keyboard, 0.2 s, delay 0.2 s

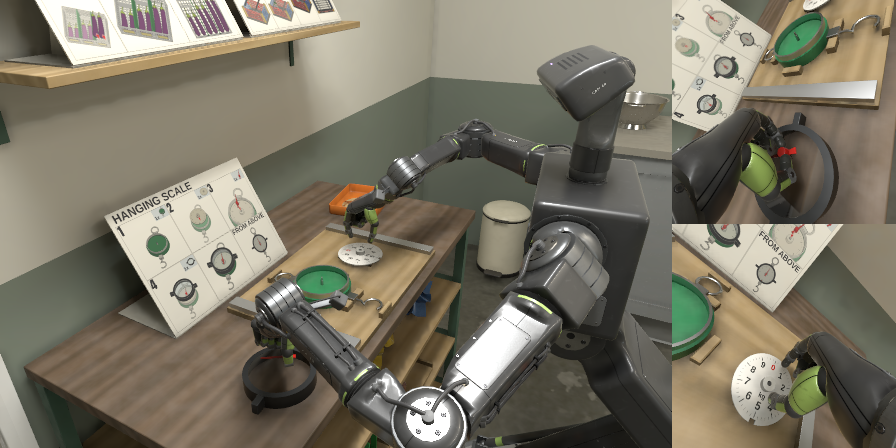R 51 620 1170, -2 100 2, -87 -3 49, 26, tips 15 18 125, 15 75 125, 6 44 74, -10 40 66, -21 39 59. L -112 659 744, 0 100 -3, 28 -3 -96, 3, tips 18 -34 106, 19 -58 108, 6 -44 67, -10 -42 59, -21 -41 53. Base. Camera 1521, -1 45 90, 100 2 0

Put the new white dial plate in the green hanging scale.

R> f8 x6 thumb 0 6 0 index 0 -5 -1 L> x3
